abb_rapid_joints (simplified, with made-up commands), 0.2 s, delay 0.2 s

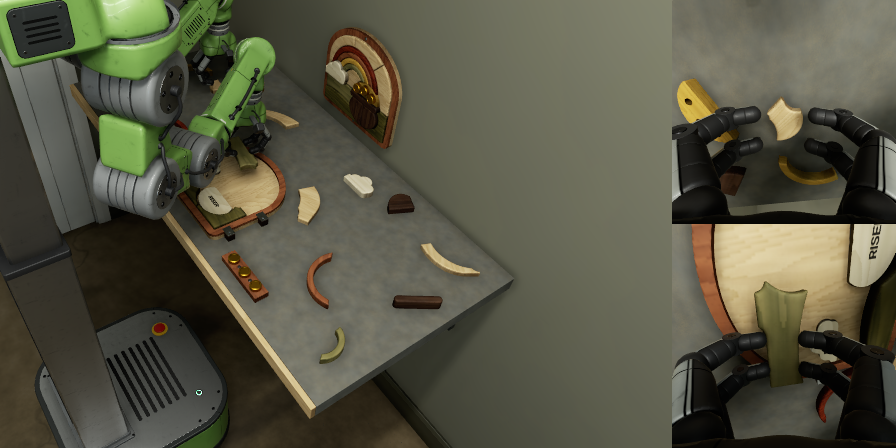R joints -36 -13 67 52 129 145 -12, 389 55 47, -15 2 -99, -98 14 15, 29, tips 18 -24 130, 18 21 130, -18 23 130, -18 -23 130. L joints 20 16 13 87 115 154 84, 503 356 38, 0 0 -100, -99 17 0, 44, tips 18 30 131, 18 -30 130, -18 -30 131, -18 30 131. Torso joints 760. Base. Camera -167 -924 984, 47 51 -72, 80 -59 10
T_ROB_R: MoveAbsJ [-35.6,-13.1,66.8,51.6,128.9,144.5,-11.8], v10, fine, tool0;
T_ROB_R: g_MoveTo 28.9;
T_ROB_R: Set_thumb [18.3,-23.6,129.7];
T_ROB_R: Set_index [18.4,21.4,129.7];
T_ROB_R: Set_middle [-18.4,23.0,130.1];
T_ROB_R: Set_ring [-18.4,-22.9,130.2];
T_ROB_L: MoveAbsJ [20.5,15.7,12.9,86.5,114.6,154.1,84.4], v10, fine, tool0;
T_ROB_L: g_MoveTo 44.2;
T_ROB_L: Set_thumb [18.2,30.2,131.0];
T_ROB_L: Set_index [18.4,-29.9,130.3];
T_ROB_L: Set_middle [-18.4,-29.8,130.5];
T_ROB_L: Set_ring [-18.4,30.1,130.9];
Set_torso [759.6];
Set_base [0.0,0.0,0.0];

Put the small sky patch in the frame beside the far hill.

T_ROB_R: MoveAbsJ [-46.1,-27.1,72.1,60.8,128.2,146.6,-10.0], v300, fine, tool0;
T_ROB_R: g_MoveTo 14.3;
T_ROB_R: Set_thumb [18.3,-19.0,127.5];
T_ROB_R: Set_index [18.4,12.5,125.7];
T_ROB_R: Set_middle [-18.4,12.6,125.8];
T_ROB_R: Set_ring [-18.4,-12.0,125.5];
T_ROB_L: MoveAbsJ [20.5,16.1,12.1,86.9,114.8,153.8,84.7], v20, fine, tool0;
T_ROB_L: g_MoveTo 44.1;
T_ROB_L: Set_index [18.4,-29.6,130.3];
T_ROB_L: Set_middle [-18.4,-29.7,130.4];
T_ROB_L: Set_ring [-18.4,29.7,130.8];
Set_base [0.2,0.0,0.0];
